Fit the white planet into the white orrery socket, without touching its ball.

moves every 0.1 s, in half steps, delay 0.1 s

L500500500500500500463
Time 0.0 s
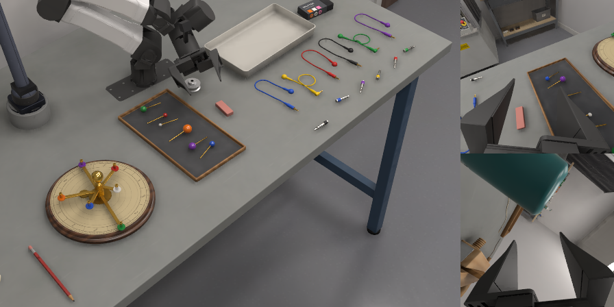C545 R368789497571518432561436547075 L490791596541540418410535472075

L496500496509508495500
L492500488522522485500
L485500481536542474500
L478502477547560466500
L472504477553574460500
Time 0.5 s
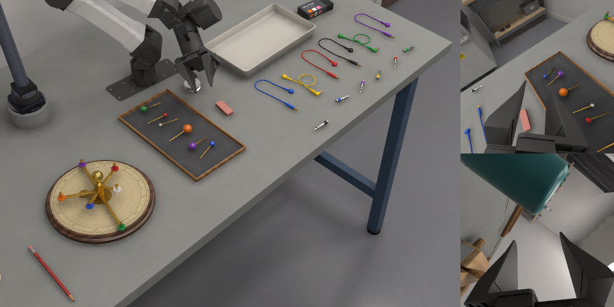C545 R368789497571518432561436547075 L489791594532549419412548494038

L468508478556584455500
L468508481555592453500
L466508485551596454500
L466508488546598456500
L465510492543602456500
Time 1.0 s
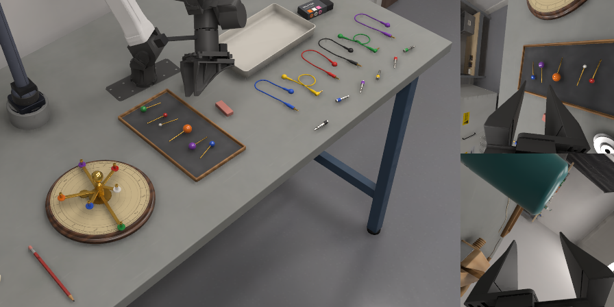C545 R368789497571518432561436547075 L483792589506573431450561561038

L466510496541604458500
L469510499538604461500
L473512501533606463500
L474512502532608464500
L476514504529610467500
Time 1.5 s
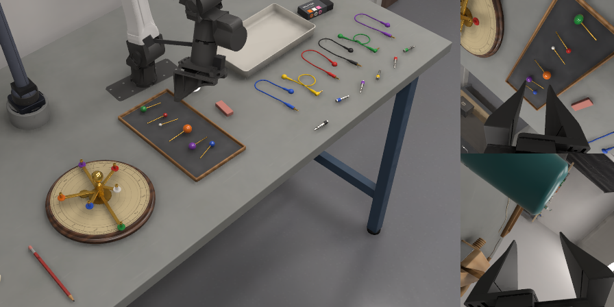C545 R368789497571518432561436547075 L476795587488593464542537583038

L479514504529612470500
L481516507529610472500
L481516507529612472500
L484518507527610474500
L486520505527610477500
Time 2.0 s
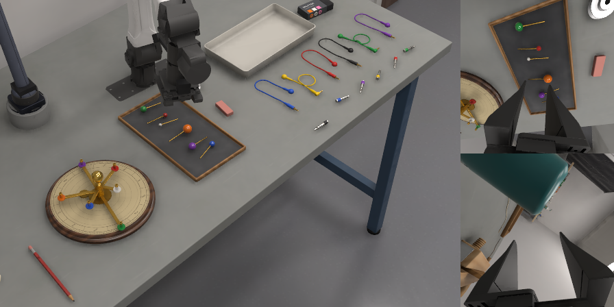C545 R368789497571518432561436547075 L471799588494600496598506520038

L489522505529610478500
L490524507530612479500
L493524507532606481500
L493524507529594484500
L494524506524578485500
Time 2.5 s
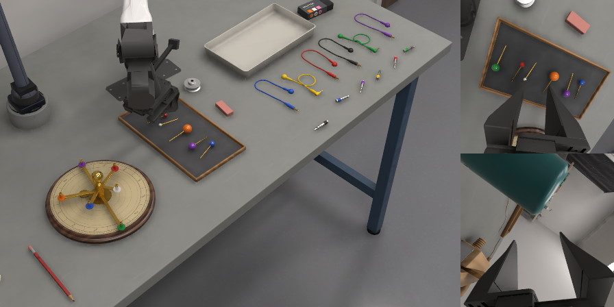C545 R368789497571518432561436547075 L468804590517597515578496438038

L496520504519560488500
L499514501512538492500
L500506500506520497500
L500502500
hold
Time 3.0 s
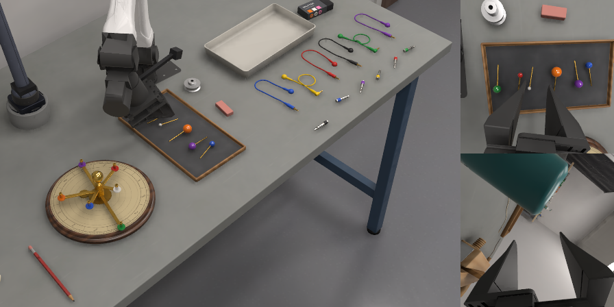C545 R368789497571518432561436547075 L467807591529594517551500414038

L500500500500500500480
L500506503
L500516511497496500500
L501526516
L500534517496496501500
L498538513
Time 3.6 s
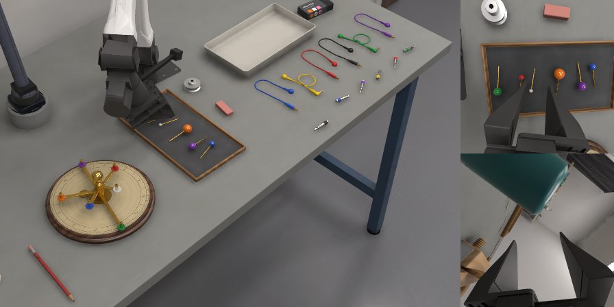C545 R368789497571518432561436547075 L467809592529594517552500414038

L500538508497498500500
L500534503
L501526501
L501516501
L500508500
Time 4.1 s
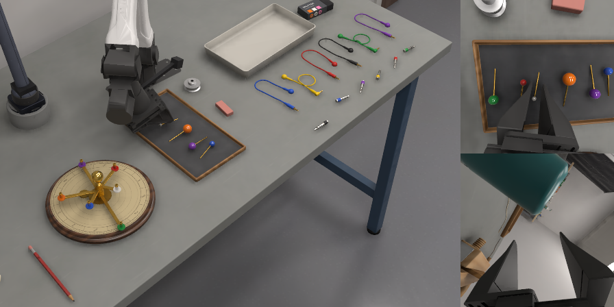C545 R368789497571518432561436547075 L467817594529595516553498415018

hold
hold
hold
L501504501
L501506501
L500504500
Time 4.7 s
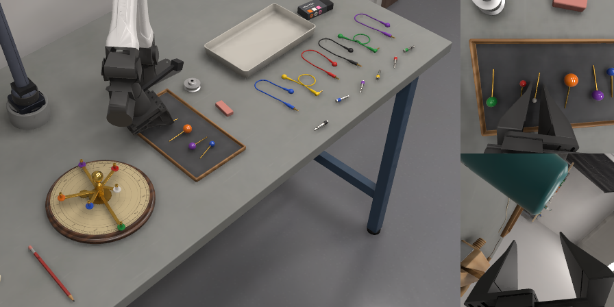C545 R368789497571518432561436547075 L467819594529595516553498415018

L500500500
L500500500500500500482
hold
hold
hold
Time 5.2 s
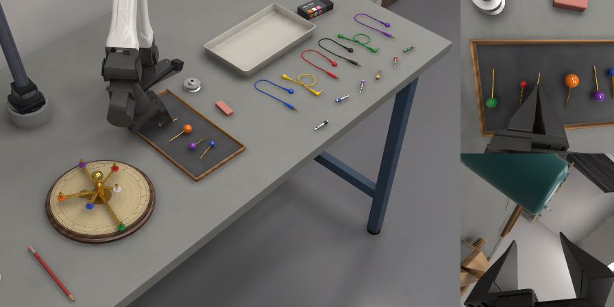C545 R368789497571518432561436547075 L467819594529595516553498415001

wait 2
L497478491496496501500
L493458479489492505500
L483452456476484512500
L472458436463474519500
L462468417451470524500
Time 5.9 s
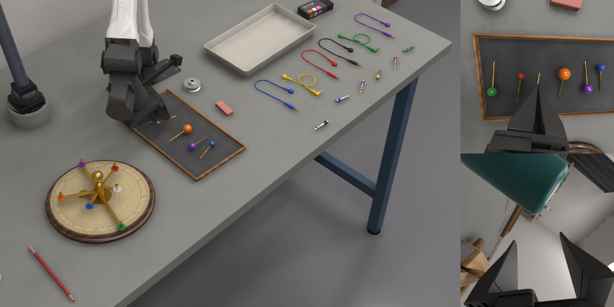C545 R368789497571518432561436547075 L466814592526596512555495417001

L460476406446468530500
L457480397444468534500
L457478392444470537500
L459474390444472537500
L460470386445476538500
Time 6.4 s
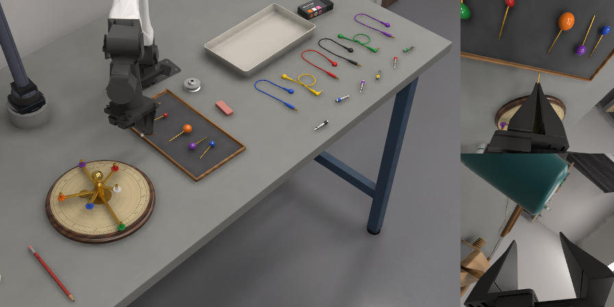C545 R368789497571518432561436547075 L457807568503596472578480441001

L462462385444480540500
L463456386444482543500
L463450392442486544500
L465448400445492544500
L468456417451496538500
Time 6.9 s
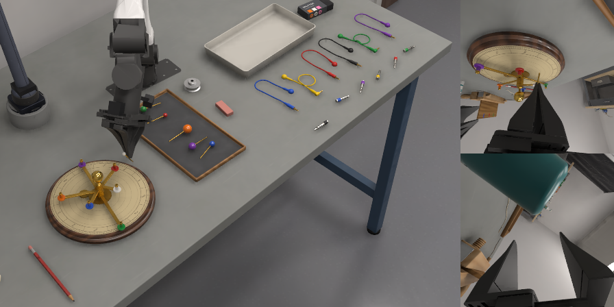C545 R368789497571518432561436547075 L447799542482571432592487463001

L473470434457500533500
L481494457468502525500
L489512477481502515500
L495514491
L497508497497500503500
